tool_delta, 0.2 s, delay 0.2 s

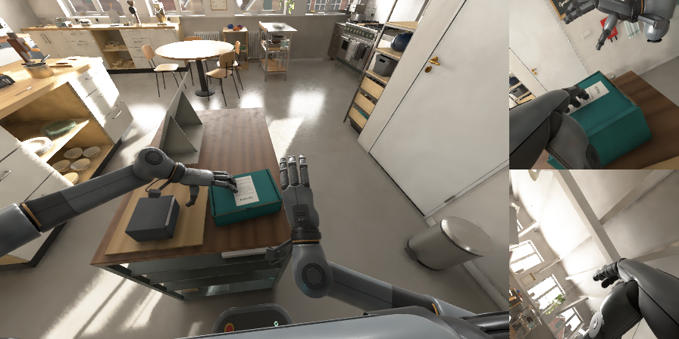R 101 357 301, 16 29 94, -25 -91 32, 96, tips 17 -13 122, 29 106 123, 6 107 125, -18 107 121. L -142 495 333, 24 96 -10, -94 21 -27, 96, tips 17 37 106, 32 -129 107, 6 -129 109, -20 -130 105. Base. Camera 1414, 0 72 69, 100 0 0

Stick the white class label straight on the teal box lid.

R500500500t500500500i500500500m500500500r500500500 L536500498497501500500t499500500i500499500m500498499r500500500 B500500500
